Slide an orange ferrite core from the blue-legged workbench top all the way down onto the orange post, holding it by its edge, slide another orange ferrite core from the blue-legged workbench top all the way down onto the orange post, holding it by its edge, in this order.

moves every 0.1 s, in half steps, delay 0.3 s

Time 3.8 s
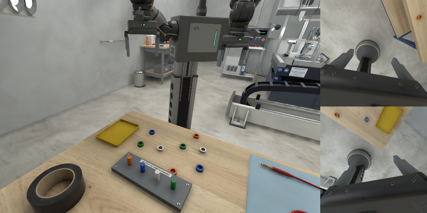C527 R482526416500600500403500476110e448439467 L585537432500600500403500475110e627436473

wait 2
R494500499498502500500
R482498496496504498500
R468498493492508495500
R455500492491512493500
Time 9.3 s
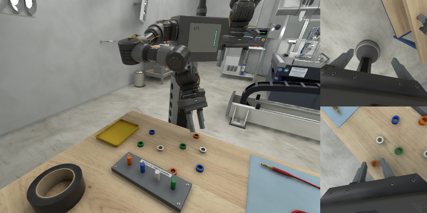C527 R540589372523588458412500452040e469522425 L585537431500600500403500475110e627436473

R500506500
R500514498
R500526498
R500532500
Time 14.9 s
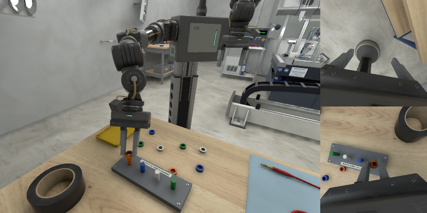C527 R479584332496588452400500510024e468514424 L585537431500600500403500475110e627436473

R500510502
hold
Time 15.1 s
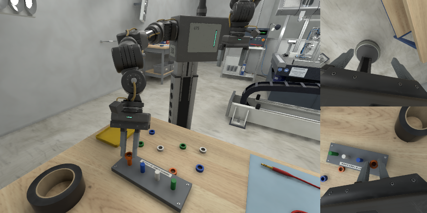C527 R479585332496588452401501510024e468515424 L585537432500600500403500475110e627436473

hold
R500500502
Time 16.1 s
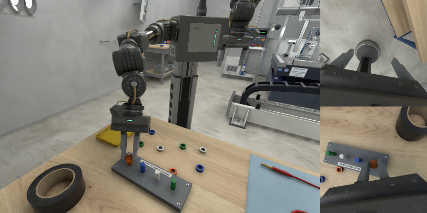C527 R479588332496587452401501510024e469517424 L585537432500600500403500475110e627436473

hold
hold
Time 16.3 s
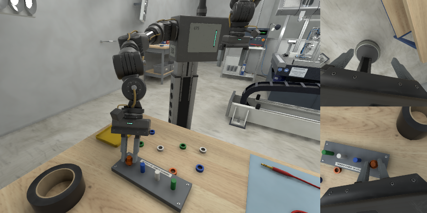C527 R479591332496588452401501510024e470518424 L585537431500600500403500475110e627436473

hold
R500502502502500500516
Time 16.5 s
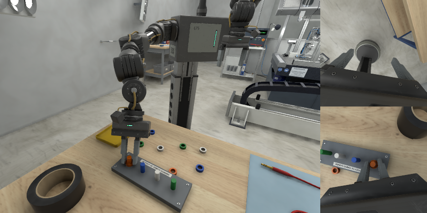C527 R479592332496588452401500510024e470519424 L585537431500600500403500475110e627436473

hold
hold
hold
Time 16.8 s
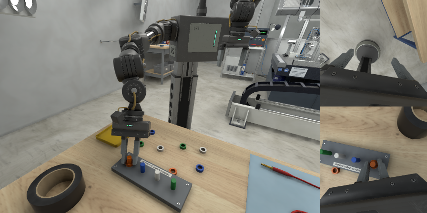C527 R479592332496587452401501510024e470519424 L585537432500600500403500475110e627436473

hold
hold
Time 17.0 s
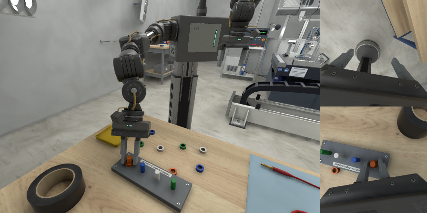C527 R479593332495588452401500510034e470519424 L585537432500600500403500475110e627436473

hold
hold
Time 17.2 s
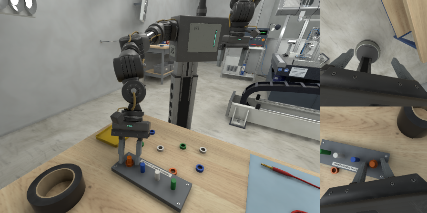C527 R479593332496588453401500510040e470519424 L585537432500600500403500475110e627436473

R504498498
hold
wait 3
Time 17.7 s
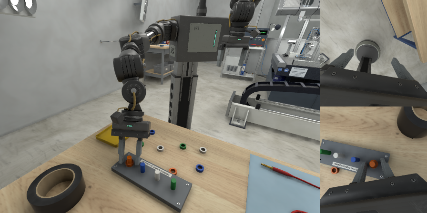C527 R479593332496588452401500510040e471519424 L585537432500600500403500475110e627436473

R498490502
R500478502
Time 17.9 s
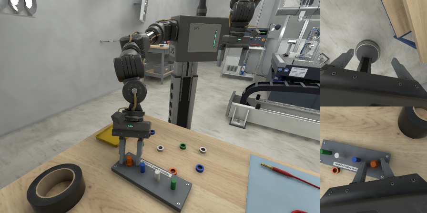C527 R479593331496588452400500510040e471519424 L585537431500600500403500475110e627436473

R502456500
R512442499500504500500e499464494
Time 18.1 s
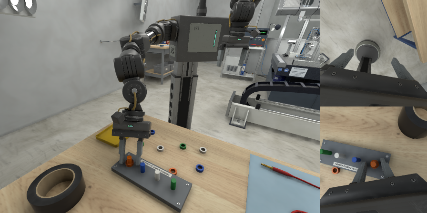C527 R479593332496588452400500510040e471519424 L585537432500600500403500475110e627436473

R539440491500516502500
R572454486500528502500
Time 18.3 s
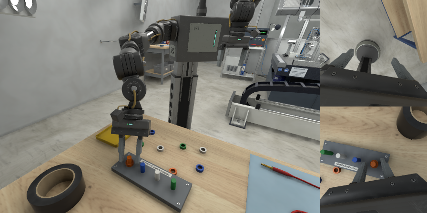C527 R479590332496588453401500510040e470518424 L585537431500600500403500475110e627436473

R598474483500534500500
R604490481500538500500
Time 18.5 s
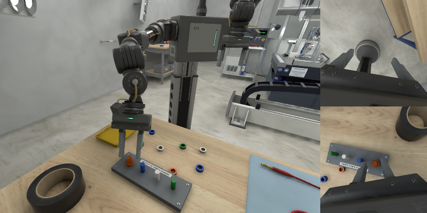C527 R480584331495588452401500512040e469515424 L584537432500600500403500475110e627436473

R590500484500534500500
R574502485500528500500
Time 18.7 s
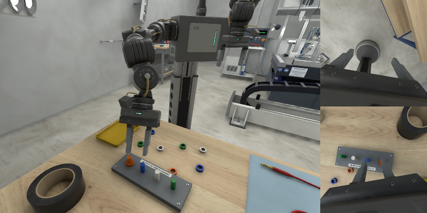C527 R487580330490588453402500522040e475512421 L584536432500600500403500475110e627436473

R558498485498522500500e641486497
R557514491500518502500e604502503
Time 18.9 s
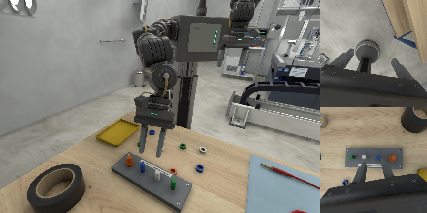C527 R497580328484588455406500533040e486511418 L585537431500600500403500475110e627436473

R549532496500518502500e548524504
R534546501502514500500e515538507
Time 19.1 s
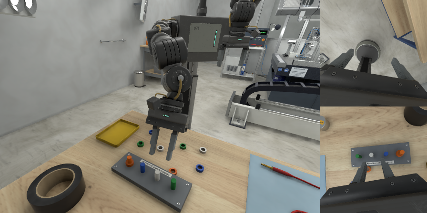C527 R503580326481588456409501541040e500510417 L585537431500600500403500475110e627436473

R516538497500510500500e504534504
R506528499e498528504
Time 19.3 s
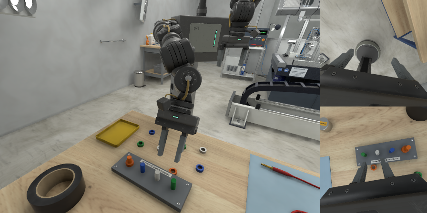C527 R509581326478588457411500546040e512510417 L585537432500600500403500475110e627436473

R502516498e492524503
R500506498e490516501
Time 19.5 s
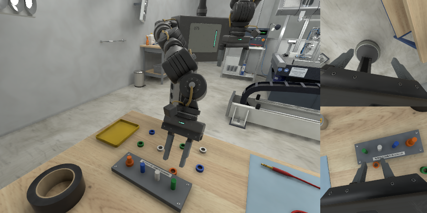C527 R512585326476588459414500550040e513513417 L585537432500600500403500475110e627436473

hold
hold
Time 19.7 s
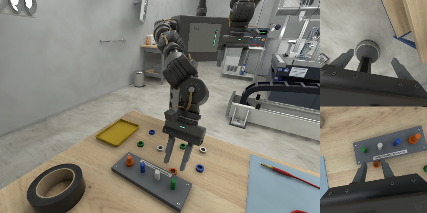C527 R512588326475588459414500552040e514516418 L584537431500600500403500475110e627436473

hold
hold
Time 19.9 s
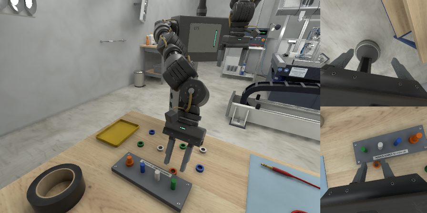C527 R512589325475588459414500552040e513517418 L585537432500600500403500475110e627436473

hold
hold
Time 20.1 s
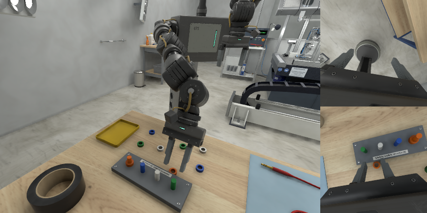C527 R512589325475588459414500552040e512518418 L585537431500600500403500475110e627437473

hold
hold
R498500502
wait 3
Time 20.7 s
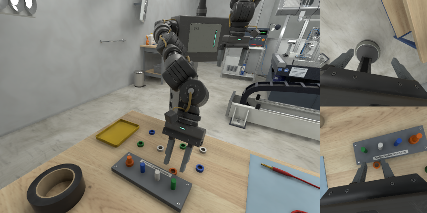C527 R512589325475588459414500552040e512518418 L585537432500600500403500475110e627437473

R502506504e492510501
R501512508e482520502
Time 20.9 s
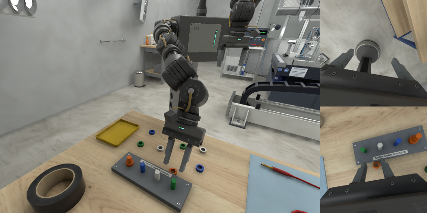C527 R512589325475588459414500552040e512518418 L585537432500600500403500475110e627437473

R499524514e473534506
R497530514e477534506
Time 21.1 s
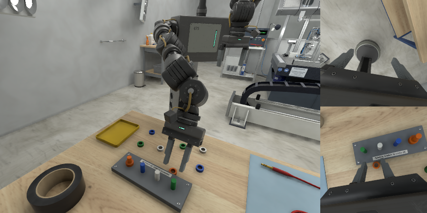C527 R512589325475588459414500552040e512518418 L585537432500600500403500475110e627437473

R497530510e491524505
R500524502e504516504
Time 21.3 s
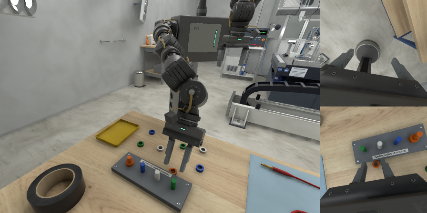C527 R512590326475588459414500552040e511519418 L585537432500600500403500475110e627436473

R500514500
R502510500
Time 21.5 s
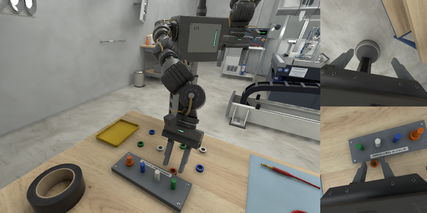C527 R512593328475588459414500552040e508523418 L585537432500600500403500475110e627437473

hold
hold
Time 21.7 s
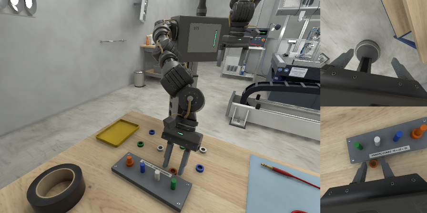C527 R512595328475588459414500552040e508524419 L585537431500600500403500475110e627436473

hold
R500498500500500500475
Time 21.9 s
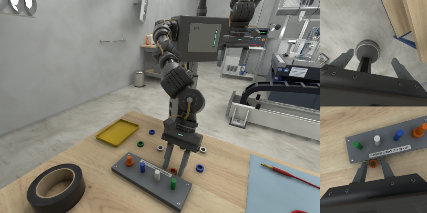C527 R512596328475588459414500552040e508525419 L585537432500600500403500475110e627436473

hold
R500500500
hold
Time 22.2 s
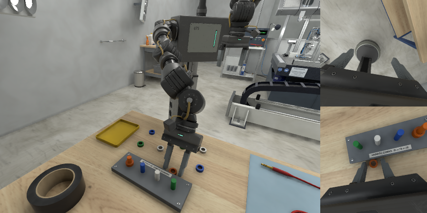C527 R512596328475588459414500552040e509525419 L585537432500600500403500475110e627436473

hold
hold
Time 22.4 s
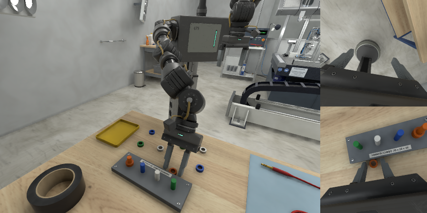C527 R512596328475588459414500551031e509525419 L585537432500600500403500475110e627436473

hold
hold
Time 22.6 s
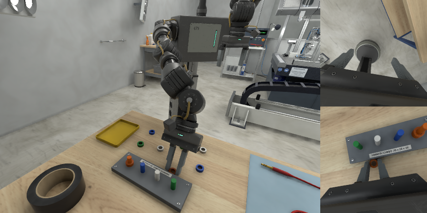C527 R512596328475588459414500552024e509525419 L585537432500600500403500475110e627436473

hold
R500502500
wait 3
R500490502
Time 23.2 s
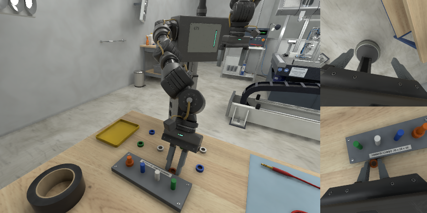C527 R512596328475588459414500552024e509525419 L585537432500600500403500475110e627436473

R500476502
R498450504
R493432505500496500500
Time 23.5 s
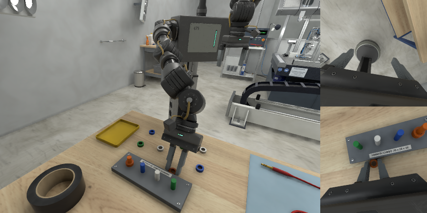C527 R512596328475588459414500552024e509525419 L585537432500600500403500475110e627436473

R463422509500486500500
R429430512500476500500
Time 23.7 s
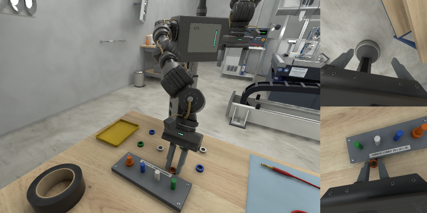C527 R512594328475588459414500552024e508525419 L585537431500600500403500475110e627437473

R396454513502468500500
R382482513502462500500
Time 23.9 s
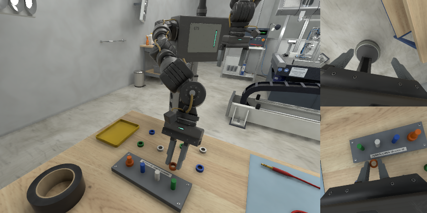C527 R512589328475588458414500551024e504523418 L585537431500600500403500475110e627436473

R388498512502464498500
R403500509500468498500
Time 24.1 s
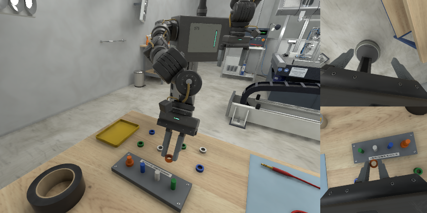C527 R507582329478587456411500545024e495522419 L585537432500600500403500475110e627436473

R433498506500476500500
R453498506500484500500
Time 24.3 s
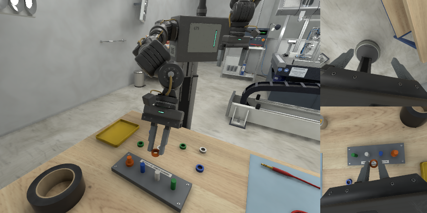C527 R496579330483588455406500534024e484523421 L584537432500600500403500475110e627436473

R476498504500490500500
R484498503
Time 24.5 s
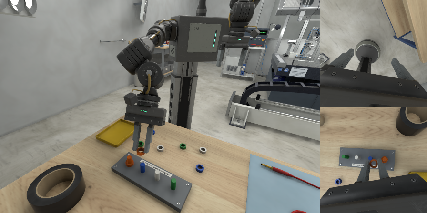C527 R486579331489588454403500523024e475523423 L584537431500600500403500475110e627436473

hold
hold
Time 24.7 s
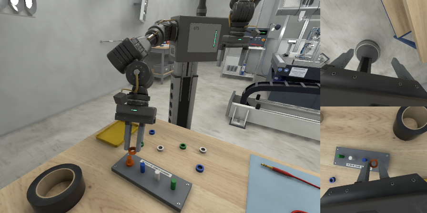C527 R481579332492588453401500517024e471523425 L584537432500600500403500475110e627436473

hold
hold
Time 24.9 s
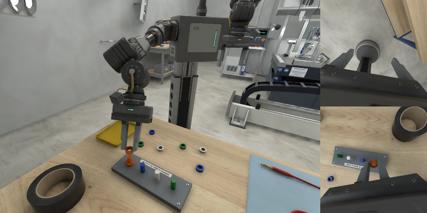C527 R479579332493588453401500515024e470523425 L585537432500600500403500475110e627436473

hold
R500506500
R500514500
R500522500
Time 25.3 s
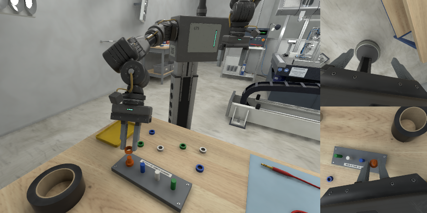C527 R479579332493588453401500515024e469523425 L585537432500600500403500475110e627436473

R500522500
R500522500
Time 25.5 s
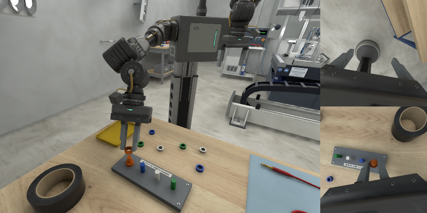C527 R479580332493588453401500515024e470523425 L585537432500600500403500475110e627436473

R500518500
R500514500
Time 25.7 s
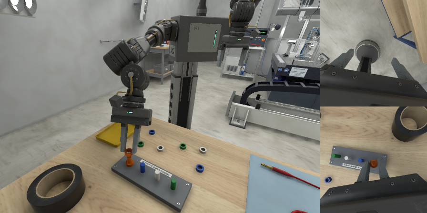C527 R479582332493588453401500516024e470524425 L585537432500600500403500475110e627436473

R500512500
R500510500
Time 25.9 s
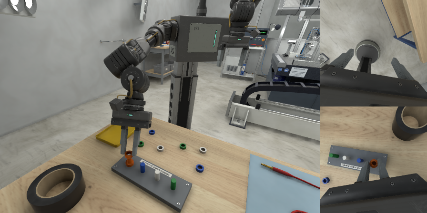C527 R479584332493588453401500515024e470525426 L585537432500600500403500475110e627436473

hold
R502502502
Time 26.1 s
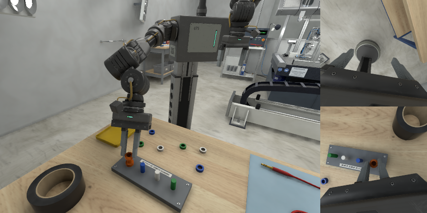C527 R479585332493588453401500515024e470526426 L585537432500600500403500475110e627436473

hold
R500500502
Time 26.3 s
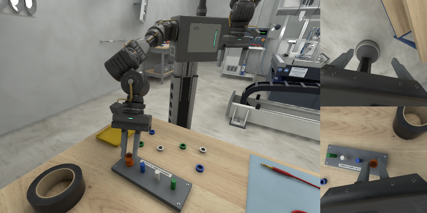C527 R479586332493588453401500515024e470526426 L585537432500600500403500475110e627436473

hold
hold
